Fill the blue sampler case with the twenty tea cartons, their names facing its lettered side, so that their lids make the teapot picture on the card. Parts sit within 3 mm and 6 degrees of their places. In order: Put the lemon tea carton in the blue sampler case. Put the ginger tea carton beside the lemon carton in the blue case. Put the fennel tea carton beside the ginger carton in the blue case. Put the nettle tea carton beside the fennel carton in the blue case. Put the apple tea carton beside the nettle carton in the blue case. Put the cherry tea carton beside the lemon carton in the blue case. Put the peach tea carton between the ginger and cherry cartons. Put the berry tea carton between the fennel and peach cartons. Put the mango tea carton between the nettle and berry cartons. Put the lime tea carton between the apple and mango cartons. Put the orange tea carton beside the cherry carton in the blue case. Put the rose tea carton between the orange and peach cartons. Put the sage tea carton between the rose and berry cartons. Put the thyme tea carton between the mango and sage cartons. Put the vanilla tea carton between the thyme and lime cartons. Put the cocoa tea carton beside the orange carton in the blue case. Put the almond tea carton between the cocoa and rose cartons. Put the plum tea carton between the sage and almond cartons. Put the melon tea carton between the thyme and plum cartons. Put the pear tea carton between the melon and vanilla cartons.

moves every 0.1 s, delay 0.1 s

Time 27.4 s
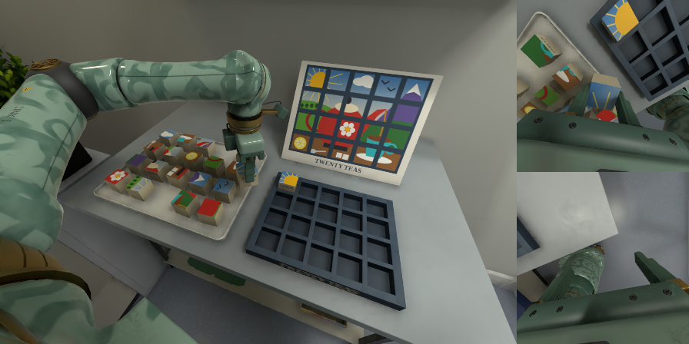C545 R595595246500600499587500451110e630544184 L502586340499600500519500402045e430534335 E530545

L563500503500528499500
L562500504500527499500
L557501503501525499500
L543503502501520499500
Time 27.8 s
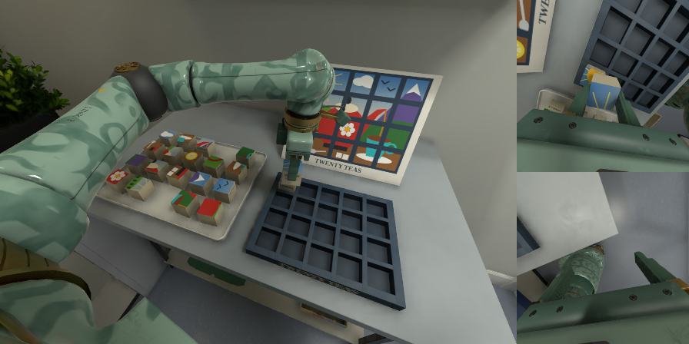C545 R595595246500600499587500451110e630544184 L526586341499600499482499402045e451536337 E530545

L528505502501513499500
L514507502501506498500
L504508501
L499506501
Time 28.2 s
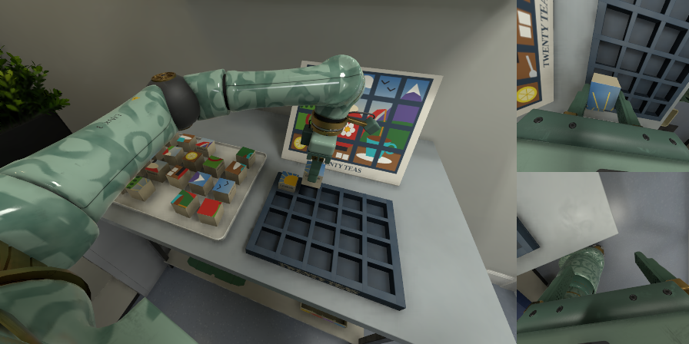C545 R595595246500600499587500451110e630544184 L537589342500600500466500406045e465540336 E530545

L499503501
hold
hold
hold
L499506500
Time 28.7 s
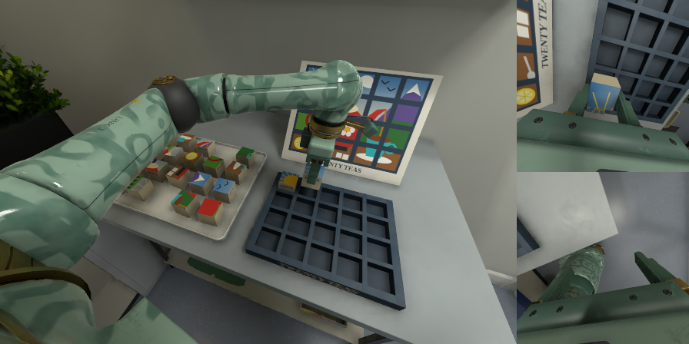C545 R595595246500600499587500451110e630544184 L537590342500600500466500406045e465540336 E530545

L499512500500501500500
L499516501
L500516501
L500515500
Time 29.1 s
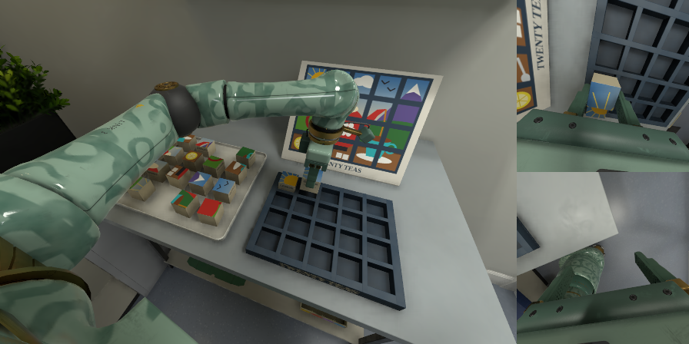C545 R595595246500600499587500451110e630544184 L537596342500600500465500406045e465545335 E530545

L500512499
L499510499
L499510499
L500509500
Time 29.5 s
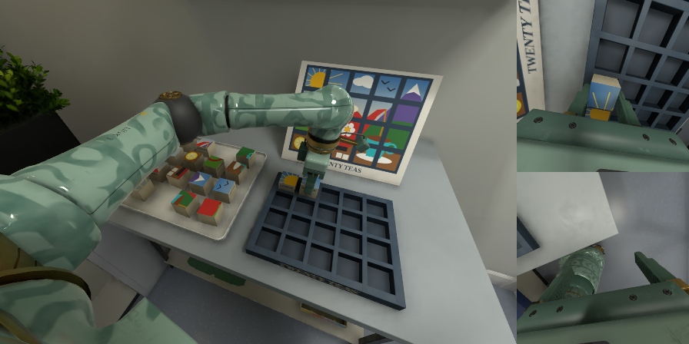C545 R595595246500600499587500451110e630544184 L537601342500600500465500406045e465548335 E530545

L500507500500500500510
hold
hold
hold
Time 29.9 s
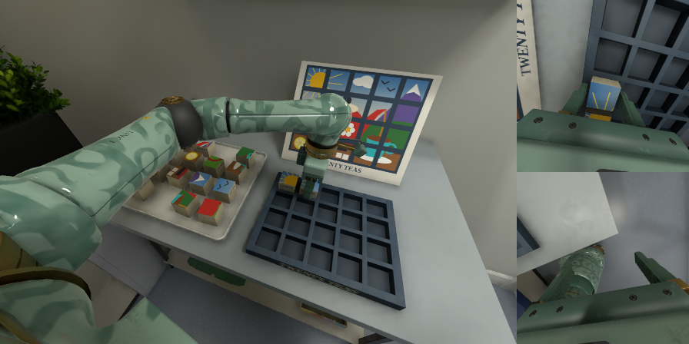C545 R595595246500600499587500451110e630544184 L537604342500600500465500406055e465549335 E530545

hold
hold
L500491500
L499482500
L497474500500498500500
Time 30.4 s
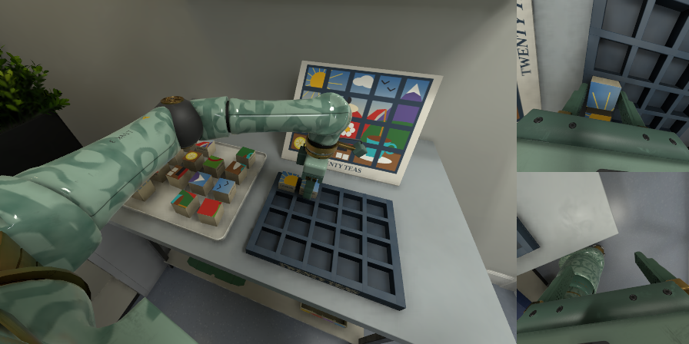C545 R595595246500600499587500451110e630544184 L537601342500600500465500406055e464547335 E530545

L493470503500495500507
L482476509500486500500
L469486515500476500500
L456493522500467500500
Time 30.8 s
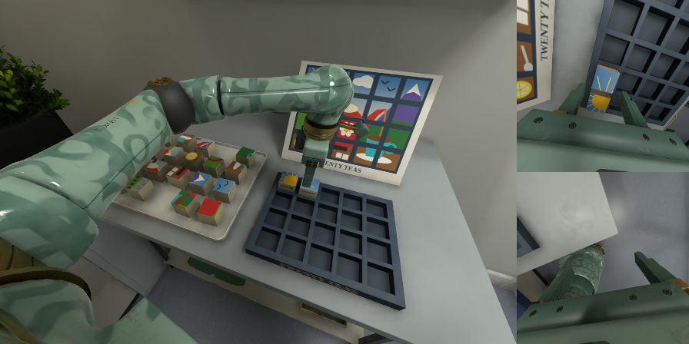C545 R595595246500600499587500451110e630544184 L531591345500600501481501402062e457539337 E530545

L447497527499460501500
L444499529499457501500
L444500529500457500500
L443500529500457500500
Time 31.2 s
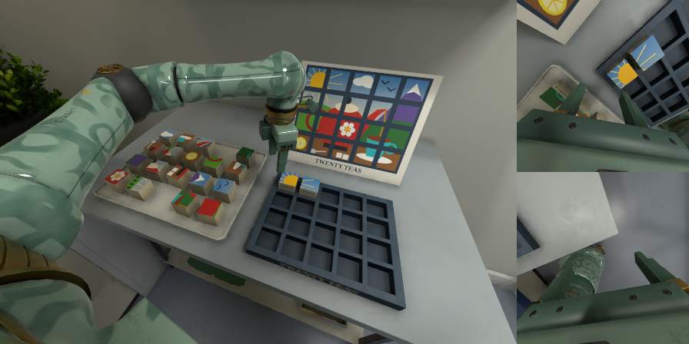C545 R595595246500600499587500451110e630544183 L508590357500600500540500409062e436535336 E530545

L443499529500457501500
L443499529500457501500
L443500529500457500500
L443499529500457500500
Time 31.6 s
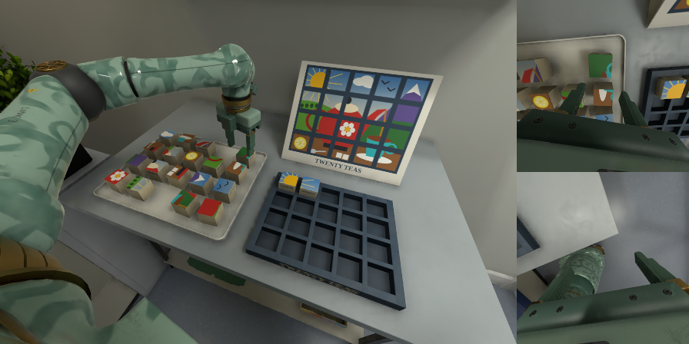C545 R595595246500600499587500451110e630544184 L486590368500600500584500446062e423534333 E530545

L444499529500457501500
L444500529500457501500
L444500529500457501500
L443500529501457500500
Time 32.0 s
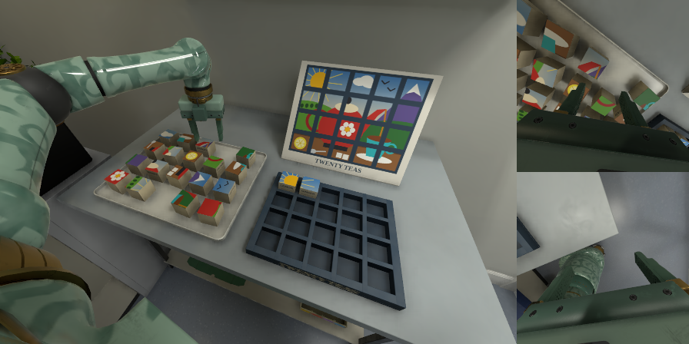C545 R595595246500600499587500451110e630544184 L458590382500600499598500518062e410534327 E530545

L443502529501457501500
L444504529500458501500
L448506527501460501500
L459507522501468501500
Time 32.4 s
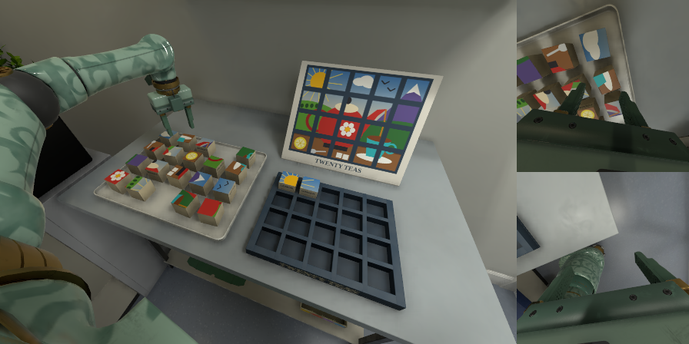C545 R595595246500600499587500451110e630544184 L436591394501600499573500569062e409535327 E530545

L471507515501477501500
L484505509501488501500
L495502504501496501500
hold
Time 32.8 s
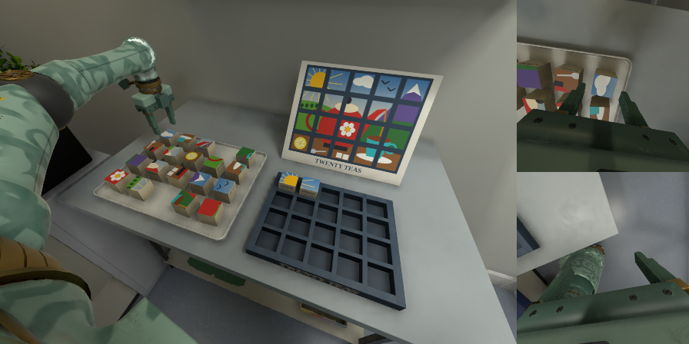C545 R595595246500600499587500451110e630544184 L422594401500600500542500591062e413536329 E530545

hold
L500500500
hold
hold
L501503499
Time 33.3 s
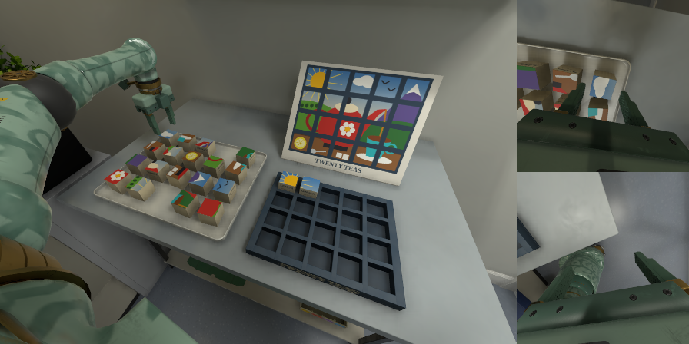C545 R595595246500600499587500451110e630544184 L422594401500600500542500591062e413536329 E530545

L501509499500501500500
L500517499
L500521500
L500517500
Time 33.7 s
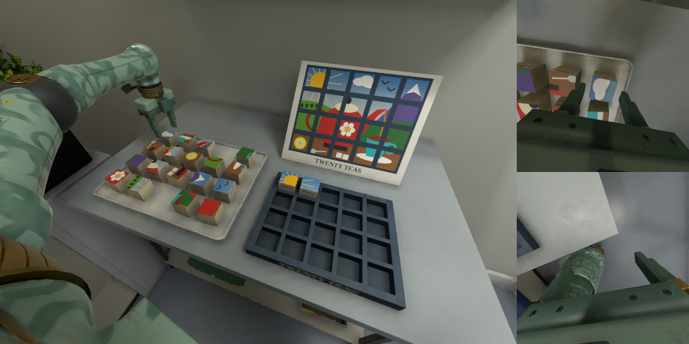C545 R595595246500600499587500451110e630544184 L422600401499600500543500590062e413539329 E530545

L500510499500500499478
L500503499
hold
hold
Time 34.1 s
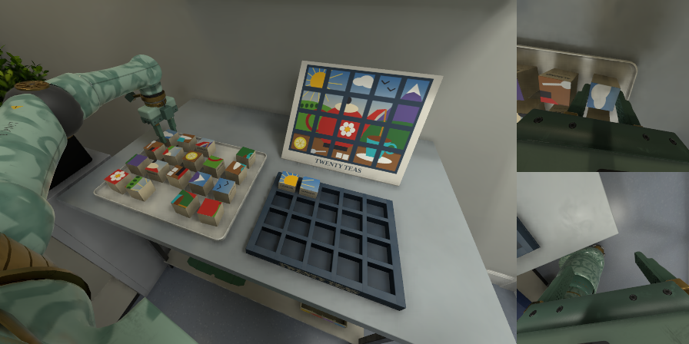C545 R595595246500600499587500451110e630544184 L422603401500600500543500590045e414540329 E530545

L500492500
L500484499
L503475498500502500500
L507469496500505500500
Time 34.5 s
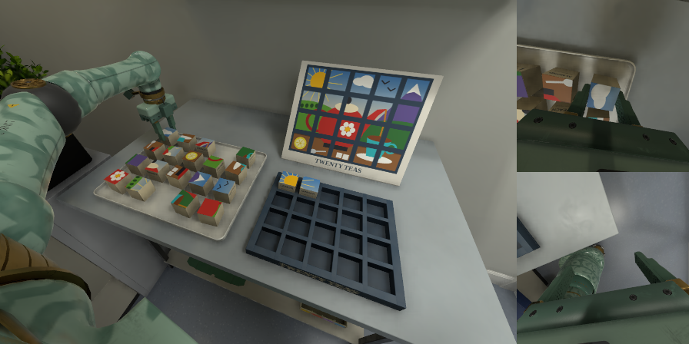C545 R595595246500600499587500451110e630544183 L422600400500600500543500590044e413539329 E530545

L519469490500513500500
L533474483500523500500e491487495
L546485476499531500500
L554494472499537500500
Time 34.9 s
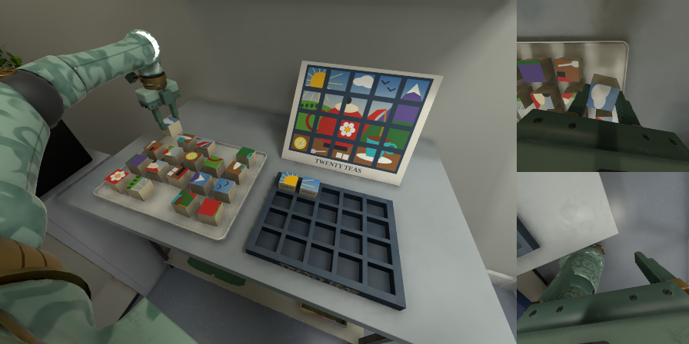C545 R595595246500600499587500451110e630544184 L431588397500600501560499580044e410534327 E530545

L558499471499539500500
L558500470499540500500
L559500469499540499500
L559500469499540499500
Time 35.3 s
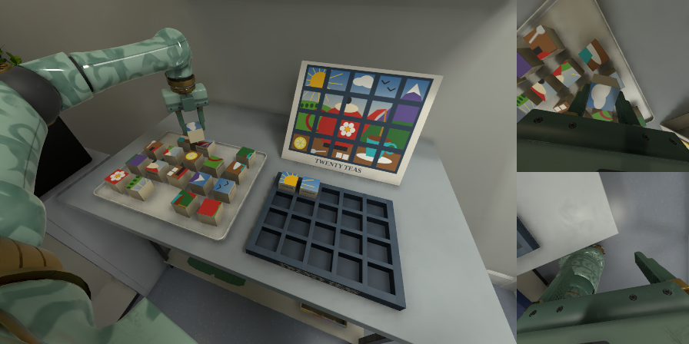C545 R595595246500600499587500451110e630544184 L455586384499600501594500534044e410533327 E530545

L559500470499540500500
L559500470499540500500
L559500470499540499500e533498512
L557500470500540499500
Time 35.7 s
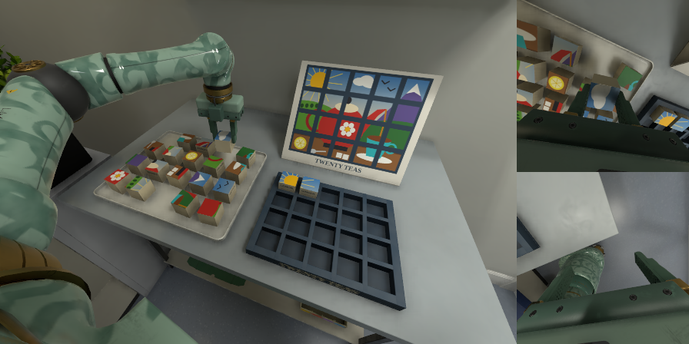C545 R595595246500600499587500451110e630544184 L484586370499600500594501467044e424533333 E530545

L557499470500539499500
L558500470500539500500
L558500470500539500500
L557500470499539499500
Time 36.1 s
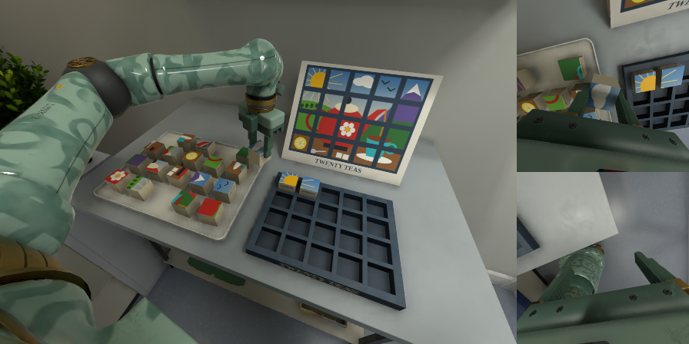C545 R595595246500600499587500451110e630544184 L510586357499600500558501419044e443534337 E530545

L557499471499539499500
L557499471500539499500
L555500472501538499500
L550501474501535499500
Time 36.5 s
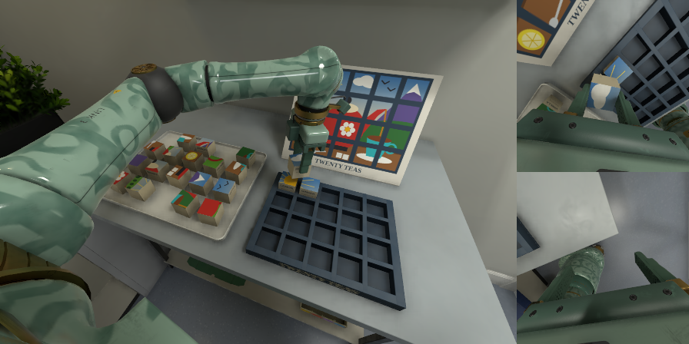C545 R595595246500600499587500451110e630544184 L535586345500600500502500400044e467537335 E530545

L538503480500526499500
L525505487500517499500
L512507494500508499500
L504507499501502500500
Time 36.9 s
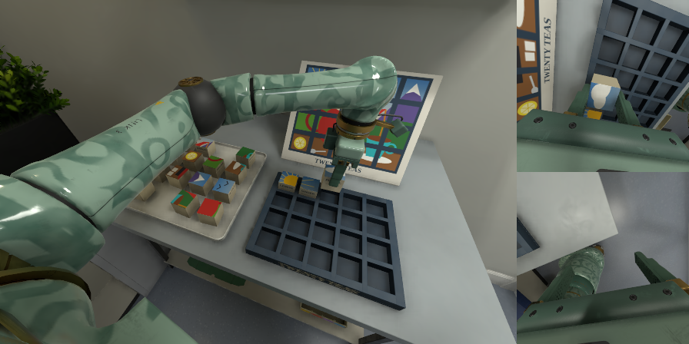C545 R595595246500600499587500451110e630544184 L550588337500600500467499406044e479541331 E530545

L500505500
L499503500500500500500
hold
hold
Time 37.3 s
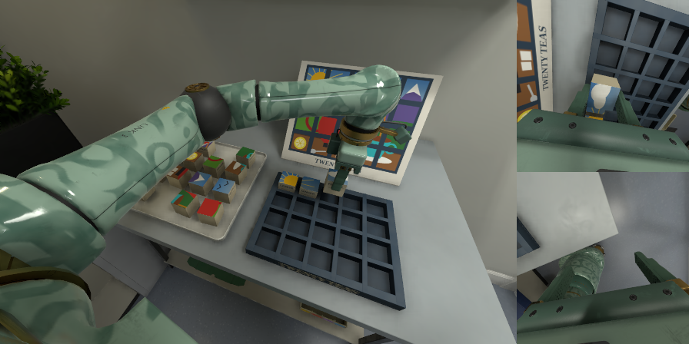C545 R595595246500600499587500451110e630544184 L551590337500600500466500406044e479542331 E530545

hold
L500505500
L500511500500501500500
L499514500
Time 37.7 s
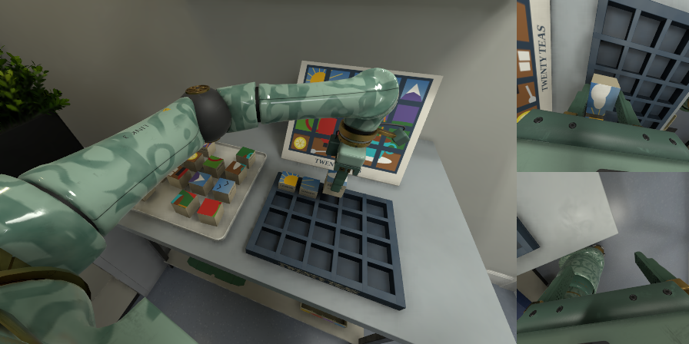C545 R595595246500600499587500451110e630544184 L551593337500600500465500406044e479543331 E530545

L499514500
L500513500
L500512499
L499511499
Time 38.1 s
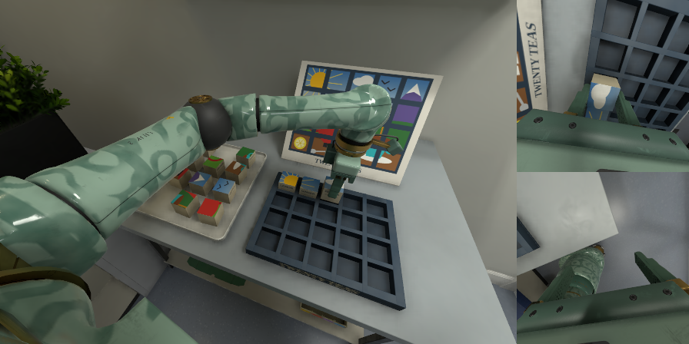C545 R595595246500600499587500451110e630544184 L551599337500600500465500406044e479547331 E530545

L499510500
L500508500
L500506500500500500510
L500503500
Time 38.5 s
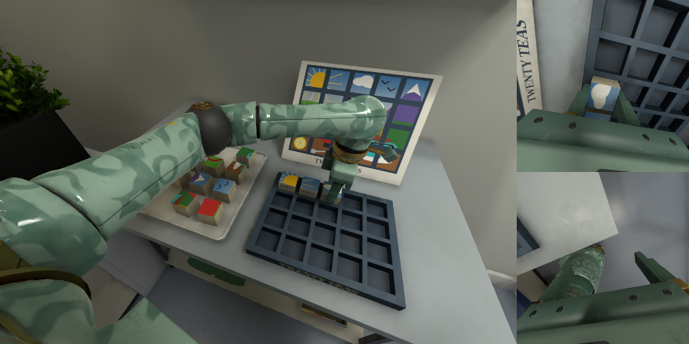C545 R595595246500600499587500451110e630544184 L551603337500600500465500406049e479550330 E530545

hold
hold
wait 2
L499491499
L499482499
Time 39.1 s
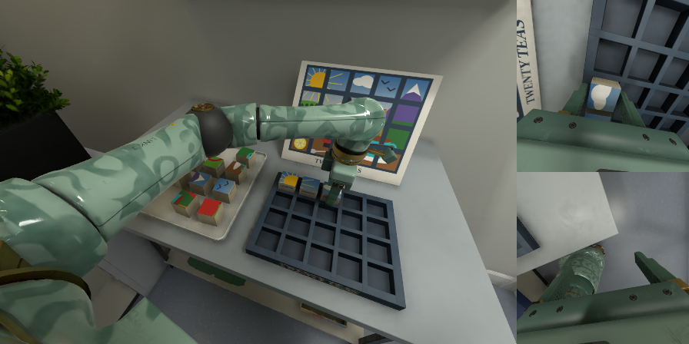C545 R595595246500600499587500451110e630544184 L551603337500600500465499406054e479549331 E530545

L497474500
L493471500500500500508
L480476500
L465485502500499500500
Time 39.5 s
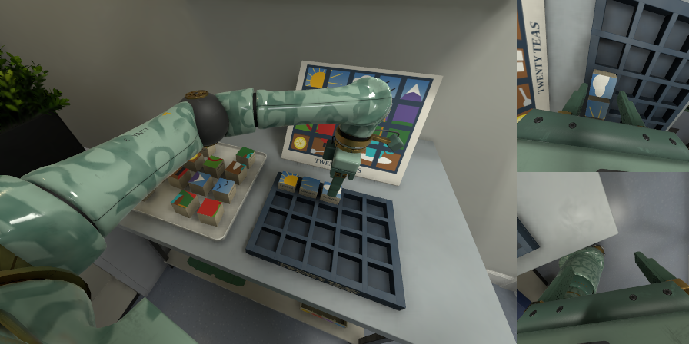C545 R595595246500600499587500451110e630544184 L549593337500600500465500406054e477544332 E530545

L451494503500498500500
L442498503e443502511
L437500502499498500500e439504506
L436501503499498501500e438502501
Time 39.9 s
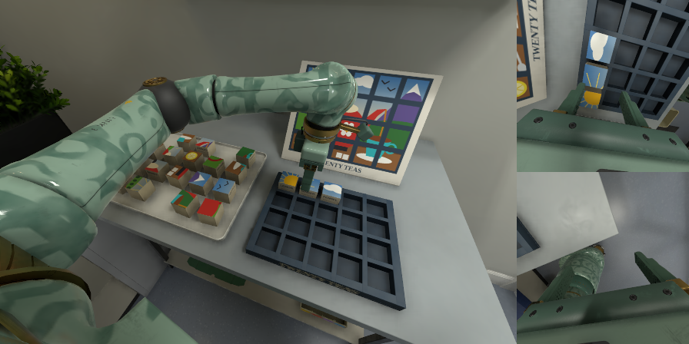C545 R595595246500600499587500451110e630544183 L526589338501600501467501406062e450542337 E530545

L436501503499498501500
L437503502499498501500
L438505502500498501500
L440506502
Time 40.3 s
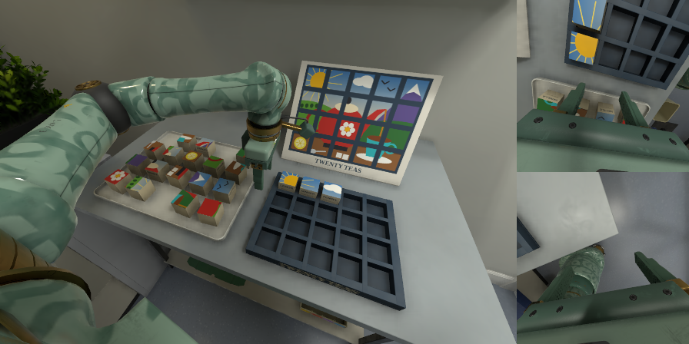C545 R595595246500600499587500451110e630544183 L499590339501600501470501405062e423543333 E530545

L452507502499499501500
L466507502499499501500
L481506501
L492503500
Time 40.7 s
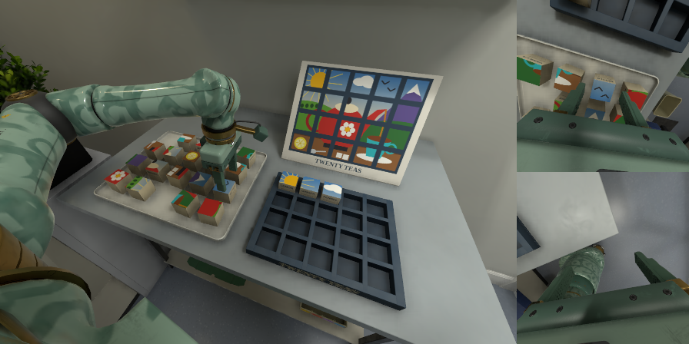C545 R595595246500600499587500451110e630544184 L480593340501600500472500404062e409543326 E530545

hold
hold
hold
L499504500
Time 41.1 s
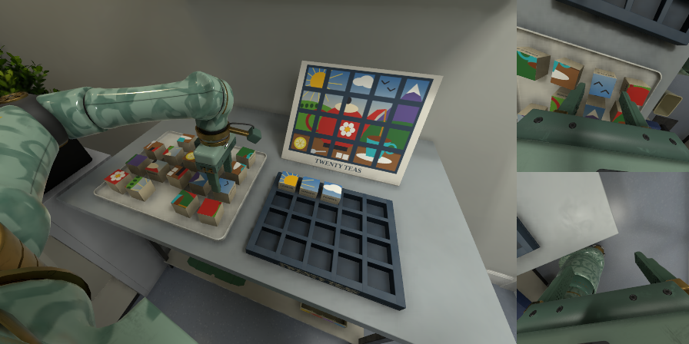C545 R595595246500600499587500451110e630544184 L479594340500600500472500404062e408544326 E530545

L499510500500502500500
L499517500
L499521500500501500500
L499518500
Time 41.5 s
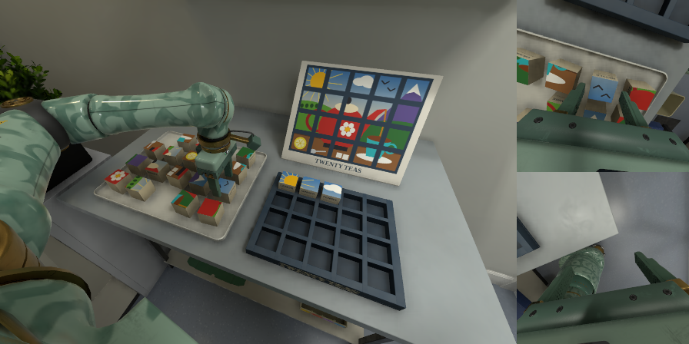C545 R595595246500600499587500451110e630544184 L479601340500600500470500405062e408547326 E530545

L500511500500500500478
hold
hold
hold
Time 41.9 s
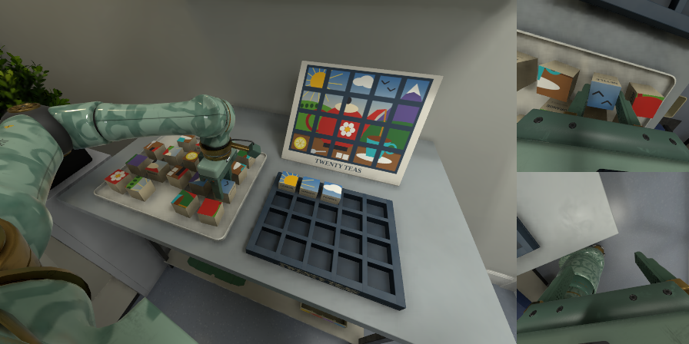C545 R595595246500600499587500451110e630544184 L479604341500600500470500405045e408548325 E530545

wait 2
L499491499
L500483499
L503475499500502500500
L508469499500505500500
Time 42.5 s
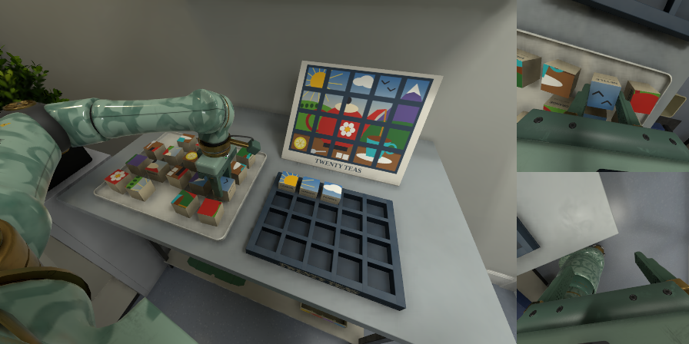C545 R595595246500600499587500451110e630544184 L479599340500600500469500405045e409545326 E530545

L521470498500512500500
L537475496500520500500
L551485494500527500500
L559494493500532500500
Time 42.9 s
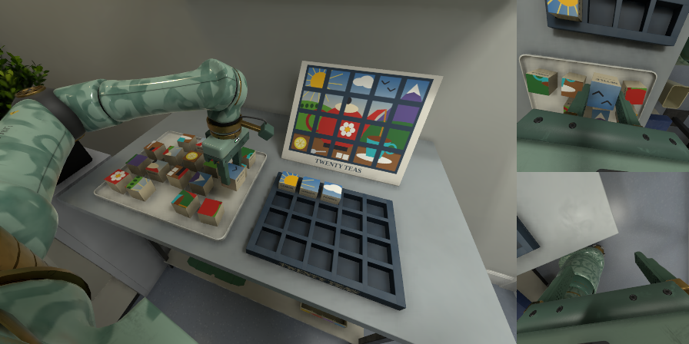C545 R595595246500600499587500451110e630544184 L491587339500600500448500415045e423542333 E530545

L563498493500534499500
L564499493500534499500
L564500493501535499500
L564500493501535499500e564514495
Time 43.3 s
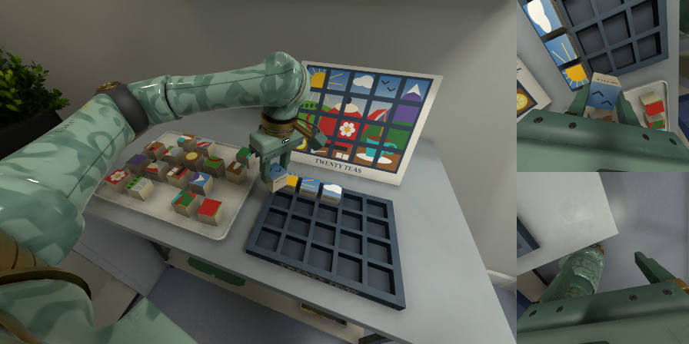C545 R595595246500600499587500451110e630544184 L519586337499600499412499452045e452544337 E530545

L564500493501534498500
L563501492500534498500
L561501493501533499500
L557501494501531499500
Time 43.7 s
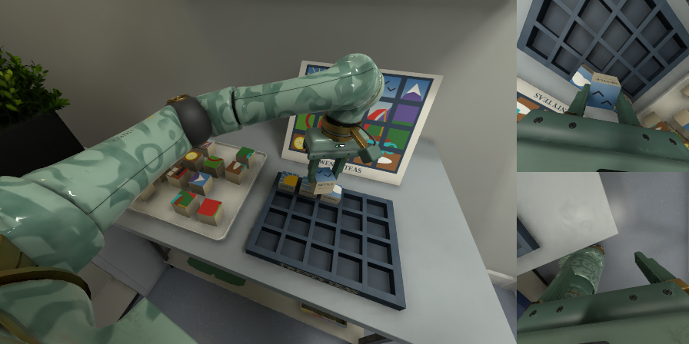C545 R595595246500600499587500451110e630544184 L547586334499600499400499502045e480548330 E530545

L543503495501524498500
L528506497501516498500
L513508499501508499500
L504509500
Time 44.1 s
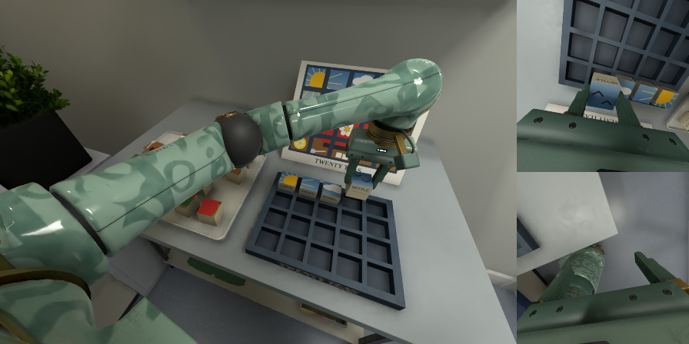C545 R595595246500600499587500451110e630544184 L564588332499600499406500534045e494550321 E530545

L500507500
L499503500
L499501501
hold
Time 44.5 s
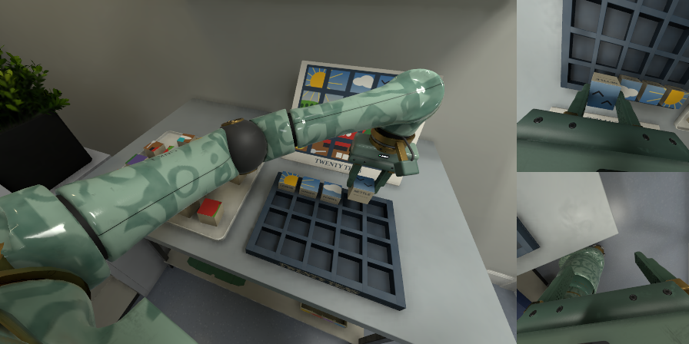C545 R595595246500600499587500451110e630544184 L564590332500600500406500534045e494552321 E530545

hold
hold
L500505500
L500511501500499500500
